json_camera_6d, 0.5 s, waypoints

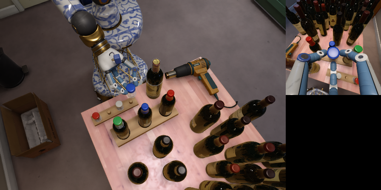R -52 -31 689, 53 77 36, -85 47 23, 35, tips 0 -27 147, 23 14 146, -21 12 146. Base. Camera 921, -1 -39 -92
{"arm": {"position": [-0.052, -0.031, 0.689], "rotation": [-0.009, 0.426, -0.905, -0.849, 0.474, 0.232], "gripper": 0.035, "thumb": [0.000, -0.027, 0.147], "index": [0.023, 0.014, 0.146], "middle": [-0.021, 0.012, 0.146]}, "base": [0.000, 0.000, 0.000]}

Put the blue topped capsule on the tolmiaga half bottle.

{"arm": {"position": [-0.009, 0.007, 0.673], "rotation": [-0.009, 0.427, -0.904, -0.852, 0.470, 0.230], "gripper": 0.034, "thumb": [0.000, -0.025, 0.146], "index": [0.022, 0.011, 0.147], "middle": [-0.022, 0.013, 0.146]}, "base": [0.000, 0.000, 0.000]}
